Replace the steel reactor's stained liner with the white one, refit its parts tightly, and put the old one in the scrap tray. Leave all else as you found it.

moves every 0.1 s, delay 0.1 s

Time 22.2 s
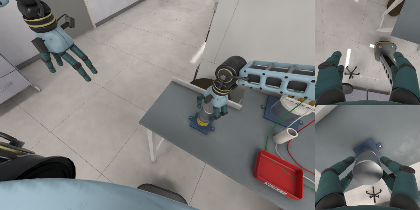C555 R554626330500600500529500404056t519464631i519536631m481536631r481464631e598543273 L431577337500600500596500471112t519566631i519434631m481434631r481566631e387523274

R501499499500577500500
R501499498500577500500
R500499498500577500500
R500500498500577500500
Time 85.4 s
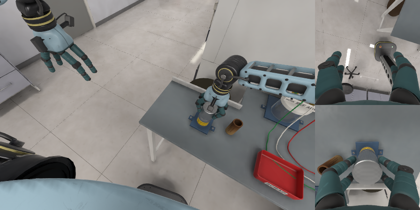C555 R554626330500600500414499551049t520467630i519533631m481533631r481467631e599546272 L431577337500600500596500471112t519566631i519434631m481434631r481566631e387522274

R501500499500432500500r500499500
R501500499500429500500
R501500499500428500500t500501500
R501499498500427500500
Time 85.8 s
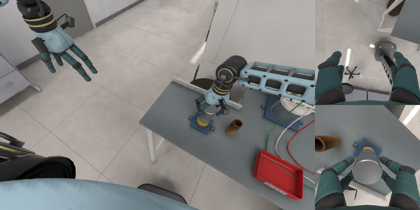C555 R554626330499600500401499487056t519463631i519536631m481536631r481464631e600548272 L431577337500600500596500471112t519566631i519434631m481434631r481566631e387522274

R500499498500427500500
R500500498501427500500e499500501
R500500499501427500500
R500500499501427500500
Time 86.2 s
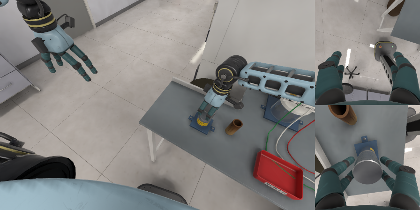C555 R554626330499600500439500421056t519464631i519536631m481536631r481464631e600549272 L431577337500600500596500471112t519566631i519434631m481434631r481566631e387522274

R501499499500427500500
R501500498500427500500
R501499498500427500500
R501499499501428500500
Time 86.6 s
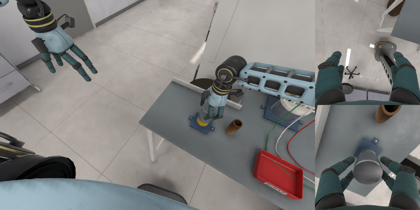C555 R554626330500600500513500401056t519464631i519536631m481536631r481464631e600549272 L431577337500600500596500471112t519566631i519434631m481434631r481566631e387522274

R501499499501428500500
R501500499501427500500
R500500498500427500500
R500500498500427500500e499501501
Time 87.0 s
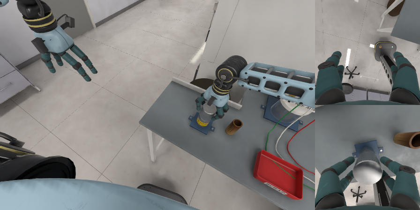C555 R555626330500600500578500438056t519464631i519536631m481536631r481464631e601550272 L431577337500600500596500471112t519566631i519434631m481434631r481566631e387522274

R500499499500427500500 Le500502502
R501499499500427500500
R501500499501427500500
R501499499501427500500e499500501
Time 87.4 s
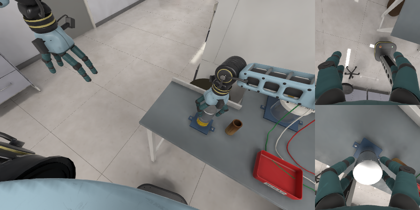C555 R554626330500600500598500521056t519464631i519536631m481536631r481464631e601551272 L431577337500600500596500471112t519566631i519434631m481434631r481566631e387522274

R501500499500427500500
R501499499500427500500
R501499498500427500500
R500499498500428500500
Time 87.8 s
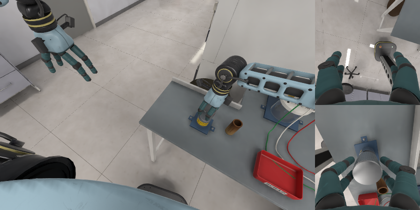C555 R554626330500600500562500578056t519464631i519536631m481536631r481464631e601551272 L431577337500600500596500471112t519566631i519434631m481434631r481566631e387522274

R501500498500428500500
R501500499500427500500
R501500499500431500500
R500499499500449500500
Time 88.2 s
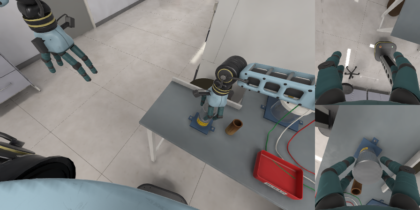C555 R555626330500600500480500598056t519464631i519536631m481536631r481464631e601552271 L431577337500600500596500471112t519566631i519434631m481434631r481566631e387522274

R500499499500470500500
hold
R501500498
R501500498
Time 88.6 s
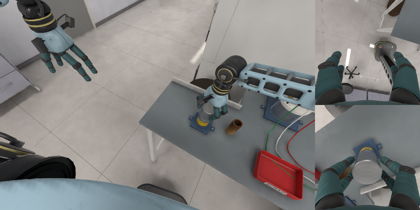C555 R554626330500600500447500585056t519464631i519536631m481536631r481464631e601552271 L431577337500600500596500471112t519566631i519434631m481434631r481566631e387522274

hold
Rt500506500i500494500m500494500r500506500
Rt500504500
Rt500518496i500472493m500472493r500528493
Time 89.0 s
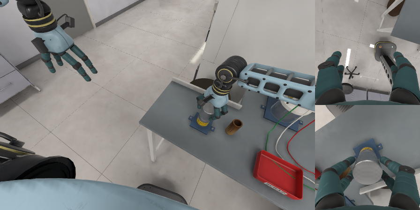C555 R554626330500600500447500585051t519467631i519534631m481534631r481466631e601553271 L431577337500600500596500471112t519566631i519434631m481434631r481566631e387522274

Rt500505500i500495500m500495500r500505500
Rt500506500i500490499m500491499r500510499
Rt500523493i500466487m500466487r500535486
Rt499537482i500448467m500448468r500553467
Rt499541477i500444457m500444458r500556457
R500499499500504500500t499539478i500445458r500555458
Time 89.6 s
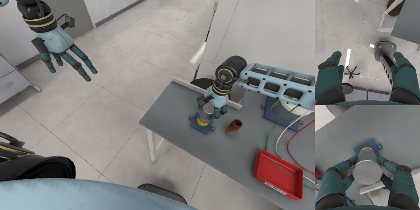C555 R554626330500600500447500585039t519473630i519528631m481528631r481472631e601553271 L431577337500600500596500471112t519566631i519434631m481434631r481566631e387522274

R500499499500522500500e499498502
R500499499500543500500t499538479
R500499499500560500500
R500499499499568501500e498497502 Le501500501
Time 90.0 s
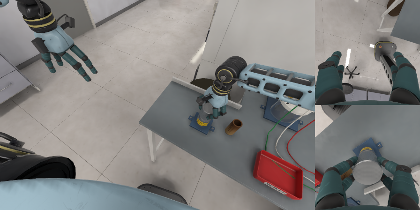C555 R554627330500600501463499593038t520473630i519528631m481528630r481473630e601552271 L431577337500600500596500471112t519566631i519434631m481434631r481566631e387522274

R500499499499571501500
R500499499500572501500
R500499499500573500500
R500499499500573500500
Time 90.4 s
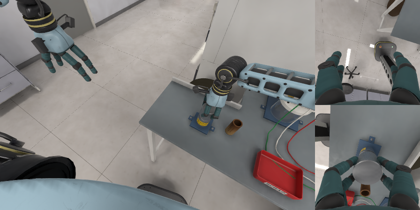C555 R554626330500600500535500594038t520473630i519528631m481528630r481473630e601551272 L431577337500600500596500471112t519566631i519434631m481434631r481566631e387522274

R501499499500573501500
R501499499500573501500
R501499499500573501500e499498501
R501499499500573501500
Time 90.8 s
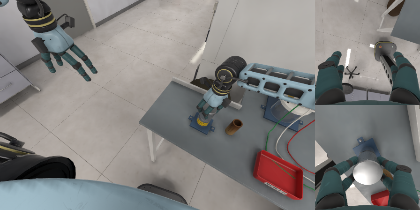C555 R554626330500600500591500542038t520473630i519528631m481528630r481473630e601551272 L431577337500600500596500471112t519566631i519434631m481434631r481566631e387522274

R501499499500573501500
R501499499500573501500
R501499499500573500500
R500499499500573500500e498497501
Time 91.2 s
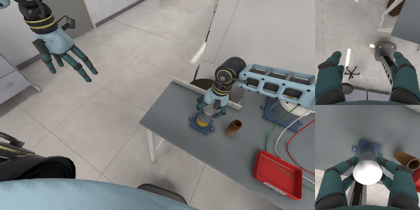C555 R555627330500600500594500466038t520473630i519528631m481528630r481473630e601552272 L431578337500600500596500471112t519566631i519434631m481434631r481566631e387523274

R500499499501573500500
R501499499501572500500
R501499499501572500500
R501499499501573500500
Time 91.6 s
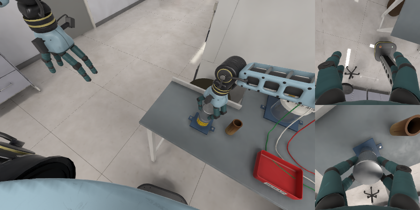C555 R554627330500600500543500410038t520474630i519528631m481528630r481473630e600550272 L431577337500600500596500471112t519566631i519434631m481434631r481566631e387522274

R501499499501573500500e499497501
R500499499501573500500
R500499499500573500500
R500499499500573500500
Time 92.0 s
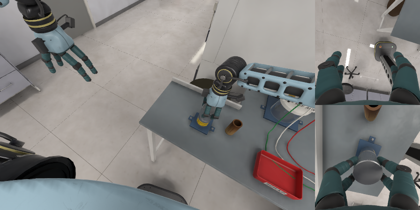C555 R554627330500600500467500406038t520474630i519528631m481528630r481473630e600550272 L431578337500600500596500471112t519566631i519434631m481434631r481566631e387522274

R500499499500573500500e498496501
R500499499500573499500
R500499499500573499500
R500499499500573499500
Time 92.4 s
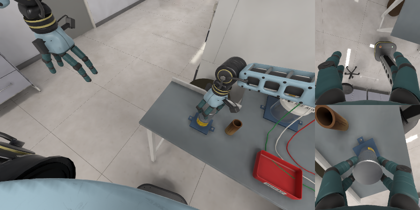C555 R554627330499600500406499465038t520474630i519528631m481528630r481473630e599548272 L431577337500600500596500471112t519566631i519434631m481434631r481566631e387522274

R500499499500573500500
R500499499500569500500
R500499499500551500500t498538480i501445457m501445458r501555459
hold
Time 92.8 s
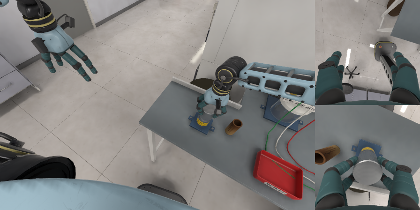C555 R554627330499600500405499532038t520474630i519528631m481528630r481473630e600548272 L431577337500600500596500471112t519566631i519434631m481434631r481566631e387522274

hold
hold
hold
hold
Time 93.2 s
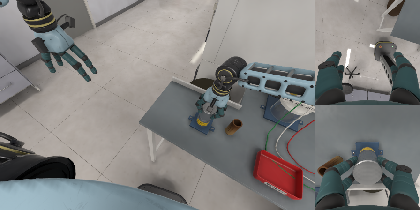C555 R554627330499600501416499555038t519473630i519528631m481528630r481473630e600547272 L431577338500600500596500471112t519566631i519434631m481434631r481566631e387522274

Rt499530487i501453472m501453473r501546473
R500500499t500511497i500481495m500482495r500518495
Rt500499500i500501500m500501500r500499500
R500501499500496500500t500497500i500503500m500503500r500497500
R501501499500478500500t500496500i500505500m500505500r500496500
R501501499500457500500t499494500i500507500m500507500r500494500e498501502
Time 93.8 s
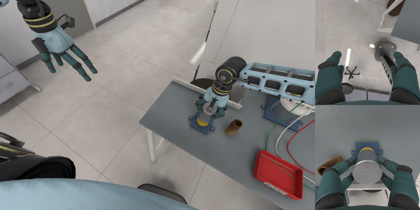C555 R554627330499600501414499551046t520469630i519531631m481531631r481468631e600548272 L431577337500600500596500471112t519566631i519434631m481434631r481566631e387522274

R501500499500439500500t499493501m500507500r500494500
R501500499500431499500t499496501m500504500r500496500
R500500498500427499500i500501500m500501500r500499500
R500500498500426500500t500501500
